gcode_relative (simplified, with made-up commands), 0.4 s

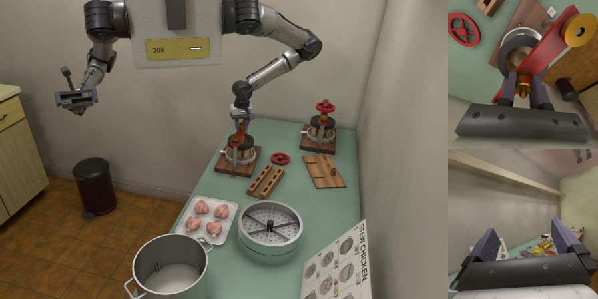R 199 -323 1330, 82 28 49, 28 -96 9, 94. L -92 262 1015, 0 1 -100, 1 -100 -1, 27. Base. Camera 1226 -27 1757, -83 13 -54, 16 99 0

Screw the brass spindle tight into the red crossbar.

T2 G91 G1 X0.0 Y-0.5 Z-0.8 A0.0 B-0.3 C-29.0 S0.3
